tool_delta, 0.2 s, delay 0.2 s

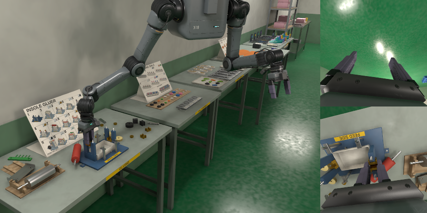R -369 779 1375, 0 100 1, -53 1 -85, 23. L 659 514 1452, 23 94 -27, 89 -9 44, 94. Base. Camera 908, 1 38 92, 100 -2 0

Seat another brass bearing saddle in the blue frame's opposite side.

R499500543500500500487 L500500500
